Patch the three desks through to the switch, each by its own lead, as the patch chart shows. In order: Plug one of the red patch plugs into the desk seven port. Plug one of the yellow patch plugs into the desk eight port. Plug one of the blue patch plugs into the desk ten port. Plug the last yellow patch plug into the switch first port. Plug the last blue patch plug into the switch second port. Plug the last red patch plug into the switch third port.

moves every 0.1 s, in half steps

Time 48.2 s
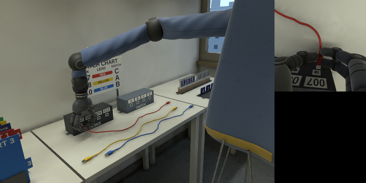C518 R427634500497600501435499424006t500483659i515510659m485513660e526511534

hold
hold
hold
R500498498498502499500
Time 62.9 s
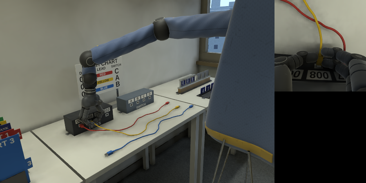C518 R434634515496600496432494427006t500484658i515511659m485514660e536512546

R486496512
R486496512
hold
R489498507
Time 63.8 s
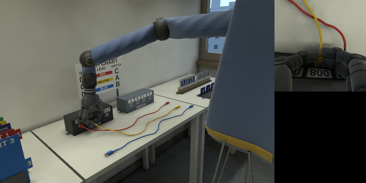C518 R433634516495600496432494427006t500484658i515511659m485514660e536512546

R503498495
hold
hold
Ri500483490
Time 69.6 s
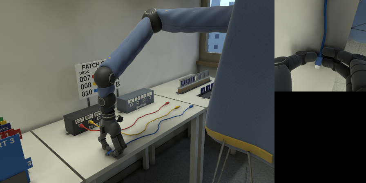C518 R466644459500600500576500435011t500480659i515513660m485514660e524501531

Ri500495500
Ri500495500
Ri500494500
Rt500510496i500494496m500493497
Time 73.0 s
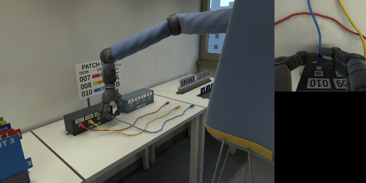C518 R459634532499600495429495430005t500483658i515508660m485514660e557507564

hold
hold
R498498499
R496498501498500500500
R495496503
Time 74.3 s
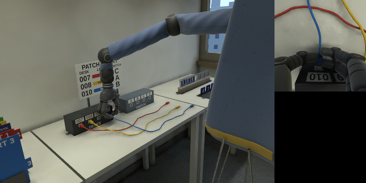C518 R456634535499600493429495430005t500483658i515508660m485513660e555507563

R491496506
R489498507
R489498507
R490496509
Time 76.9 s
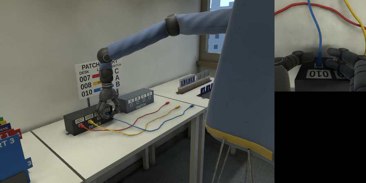C518 R455633536499600494429495430028t500474659i515525660m485525660e554507562

R516480490
R535464485500506500500
R558450486500512500500e549474533
R586446497500522500500e576472547
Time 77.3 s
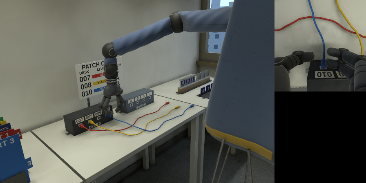C518 R464626534498600494425495434027t500474659i515524660m485524660e561503567

R606450513501532498500e586458549
R616460529501540496500e594450547
R616470537499546496500e604466546
R616476546499548496500e615490548
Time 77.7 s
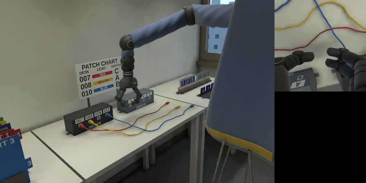C518 R488618541497600495409496459027t500474659i515524660m485524660e582494577

R618484551501546496500e616502544
R616492554501546496500e619504539
R612496555501546496500e617508533
R611500557501546496500e613510526
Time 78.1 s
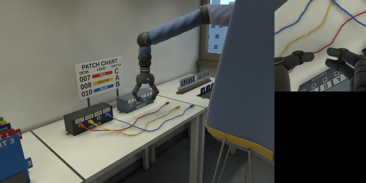C518 R509617551497600497401497488027t500474659i515524660m485524660e608495586

R609504560501546496500e619510522
R610512562501546498500e617514514
R608516562501546498500e613516509
R606522561501546498500e613520505
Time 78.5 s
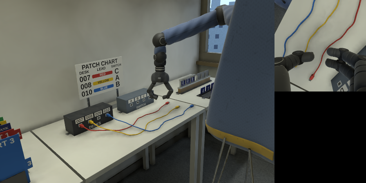C518 R536620566498600498404499526027t500474659i515524660m485524660e633497589

R602528561501544498500e603524499
R597540560501544498500e594528495
R591550558501544498500
R571556546501538498500
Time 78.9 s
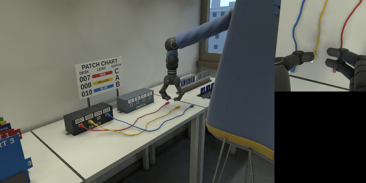C518 R556630579499600499417500556027t500474659i515524660m485524660e654502589

R551560531501528498500
R524548515501516498500
R509530504502508500500
R502512500
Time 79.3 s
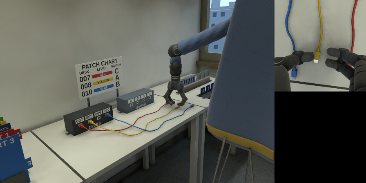C518 R561639582500600499424501565027t500474659i515524660m485524660e659508588

R501502498
hold
hold
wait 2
R498496499
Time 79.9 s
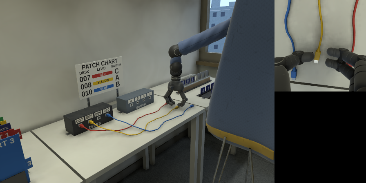C518 R561639582500600500424500564027t500474659i515524660m485524660e659508588

hold
hold
R500496498
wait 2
R501498496
R501498494
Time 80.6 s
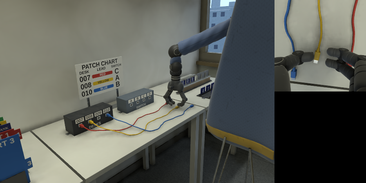C518 R561639582500600500423500564027t500474659i515524660m485524660e659508588

R502502493e498498500
R504506493
R504510493500498500500
R502512493
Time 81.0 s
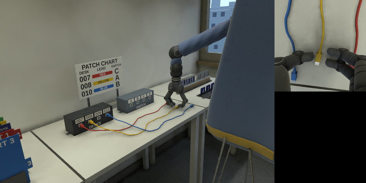C518 R562641581500600500423500564027t500474659i515524660m485524660e658508588

R501514496
R500510498
R500506498
R499502496
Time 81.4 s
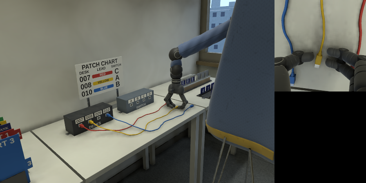C518 R562644581500600500423500564027t500474659i515524660m485524660e658510588

R501500496
hold
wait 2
Rt500505500i500495500m500495500
R500498498
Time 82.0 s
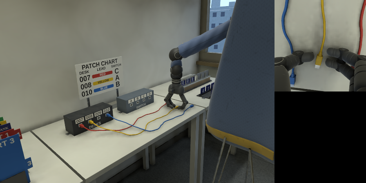C518 R562644581500600500423500564026t500475659i515524660m485523660e658510588

Ri500495500m500495500
Rt500503500i500495500m500495500
Rt500503500i500495500m500495500
Rt500503500i500495500m500495500
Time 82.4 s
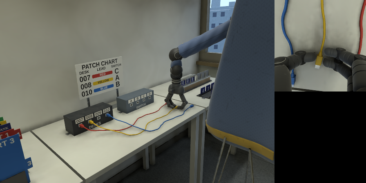C518 R562644581500600500423500564015t500480659i515517660m485517660e658510588

Rt500504500i500495500m500495500
Rt500504500i500495500m500495500
Rt500499500i500495500m500500499
Ri500494499m500501499
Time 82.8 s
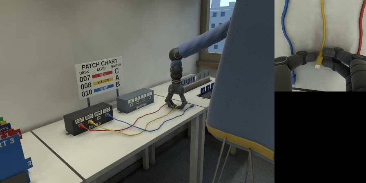C518 R562644581500600500423500564009t500482660i515513661m485514661e658510588

Rt500505497i500496498m500495498
Rt500515492i500490494m500488494
Rt500522486i500485490m500481490
Rt500523485i500483489m500480489
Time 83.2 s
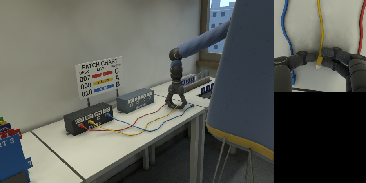C518 R562644581500600500423500564007t500483658i515511660m485513660e658510588

hold
hold
R497488497502498500500
R493478496500492500500
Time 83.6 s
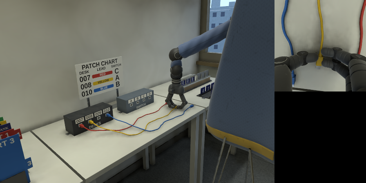C518 R562644581500600500423500563005t500484658i515511660m485513660e658510588

R478464487500480502500
R460456479500464502500
R437456470501446504500e452476506
R419462464499434504500e436474508
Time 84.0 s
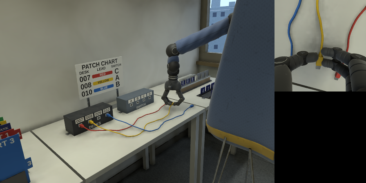C518 R555637578498600500412499547005t500484658i515511660m485513660e652506589

R410472460499428504500e425484506
R406478461499426506500e420486503
R405484464499426506500
R403484466498426507500
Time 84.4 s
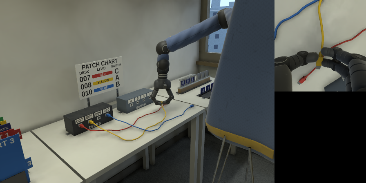C518 R536632571495600498400495496005t500484658i515511660m485513660e635502589

R403494466498426507500
R403494473499426506500e407492490
R400498477499430506500e400490486
R402500485499440506500e410494485
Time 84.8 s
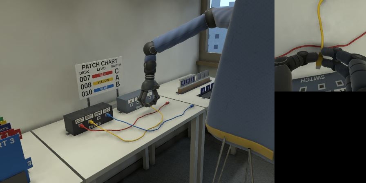C518 R515631565494600493417491445005t500484658i515511660m485513660e614500587

R412504495499456506500
R431510505501472504500
R455506511500486502500
R474502511
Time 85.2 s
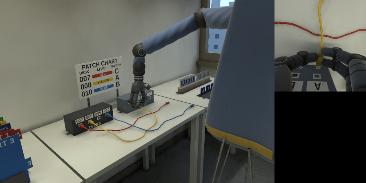C518 R498633565494599490437489424005t500484658i515511660m485513660e600500584

R489500505
R496498501
hold
hold
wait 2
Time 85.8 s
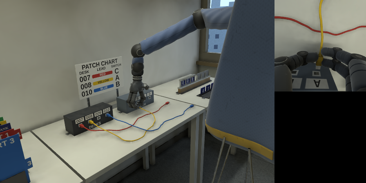C518 R495634566493599490437488423005t500484658i515511660m485513660e599501584

hold
R501498498
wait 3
R500496500
R498496500
R494496501
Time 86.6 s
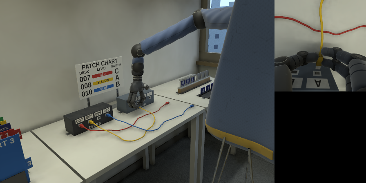C518 R495634567493599491437488423005t500484658i515511660m485513660e599501584

R494498501498500500500
R495498503
R495498505
R493496506
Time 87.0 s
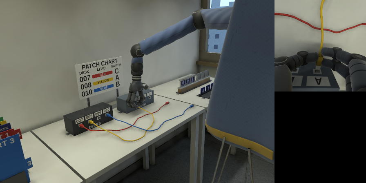C518 R494634568493599489437487423005t500484658i515511660m485513660e598501584

R491496506
R491496504
R493498504
R493498504
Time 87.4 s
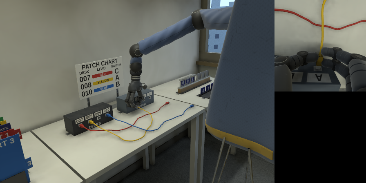C518 R492634570493599489437487423005t500484658i515511660m485513660e597501583

R493498506
R491496506
R489496507e489496499
R490496509
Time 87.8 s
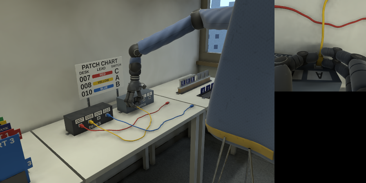C518 R491634571493599489437487423005t500484658i515511660m485513660e596501583

R488496509
R488496509
R488496509
hold
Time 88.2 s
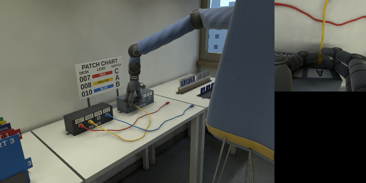C518 R490634572493599490437488423005t500485658i515511660m485513660e595501583

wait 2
R497496503
R498496500
R501496498
R503496495
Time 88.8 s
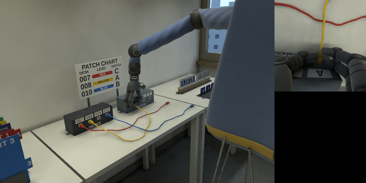C518 R490634572493599490437487423005t500484658i515511660m485513660e595501583

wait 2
Rt500519488i500485491m500482490
R501496498t500508495i500496496m500493495
Rt500495500i500509500m500506499
Rt500490501i500513500m500510499
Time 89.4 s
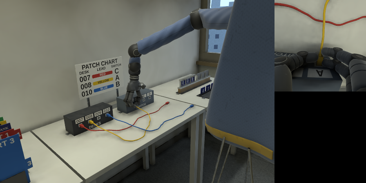C518 R490634572493599490437487423008t500484658i515513659m485515660e595501583

Rt500489501i500514501m500511500
Ri500509501
Rt500497500i500503500m500503500
Rt500501500
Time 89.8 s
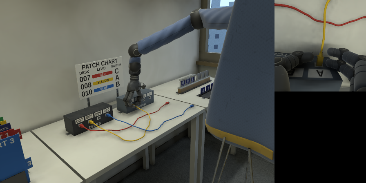C518 R491634572493599490437487423029t500473658i515525660m485525660e595501583

R499496496t500501500i500499500m500499500
R506490492
R518480487500502502500
R541468482500508500500
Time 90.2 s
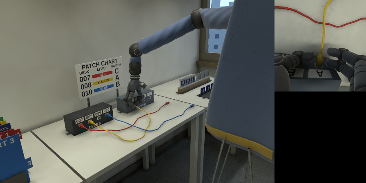C518 R492632571493599490437487424028t500474658i515524660m485524660e598500583

R565460480501516498500
R592460488501530498500e592484521
R614466495501544496500e610490520
R627474504499554494500e617496516
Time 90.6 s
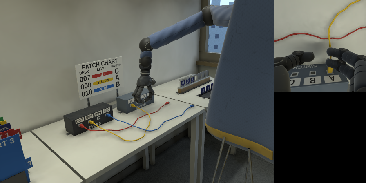C518 R510625568492599493422489439028t500474658i515524660m485524660e616496587

R626480510499558494500e620502512
R627488514501560494500e621508507
R628496518500562492500e618510502
R627500520500562492500e614508497
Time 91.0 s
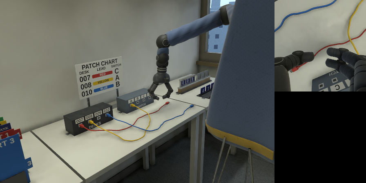C518 R537622572493600496403492478028t500474658i515524660m485524660e643497589

R625508523500562492500e615514492
R624512525501562494500e614516486
R622518526501560494500
R620528526502560493500
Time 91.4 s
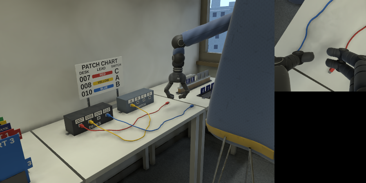C518 R564625577496600499403496523028t500474658i515524660m485524660e667500586

R613538526502558491500
R592546521501550494500
R566550517501538496500
R537542507501522498500e519516495
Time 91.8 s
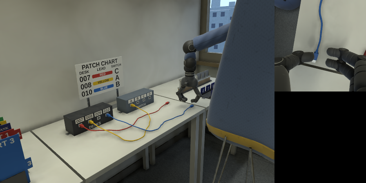C518 R583634582499600500416499554027t500474658i515524660m485524660e683506582

R515528502e502506500
R502512500500502500500
hold
hold
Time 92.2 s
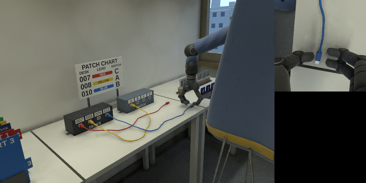C518 R586639583500600500420500560027t500474658i515524660m485524660e683506582

hold
hold
hold
R497496497
hold
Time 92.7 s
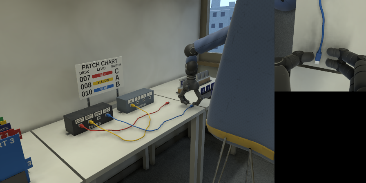C518 R586639583500600500420500560027t500474658i515524660m485524660e683506582

hold
hold
R501500498
R503502497
R503508497
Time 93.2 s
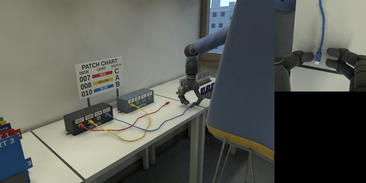C518 R586640583500600500420500560027t500474658i515524660m485524660e683506582

R503512497
R501516498
R500514498
R500510498
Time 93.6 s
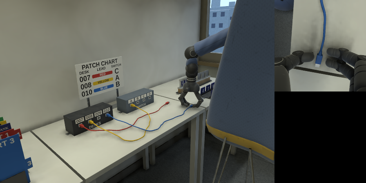C518 R587643583500600500420500560027t500474658i515524660m485524660e682508582

R500506498
hold
hold
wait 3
R503498497
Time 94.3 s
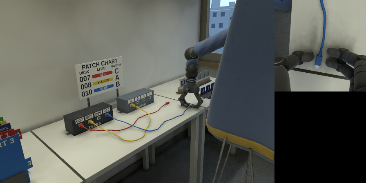C518 R587644583500600500420500560027t500474658i515524660m485524660e682508582

hold
hold
hold
R497498497t500504500i500496500m500496500
Ri500495500m500495500
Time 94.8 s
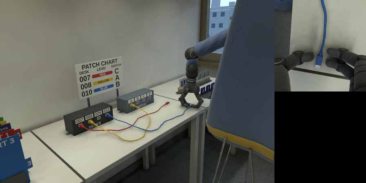C518 R587644583500600500420500560027t500474658i515524660m485524660e682508582

Rt500504500
Rt500503500i500495500m500495500
Rt500503500i500495500m500495500
Rt500503500i500495500
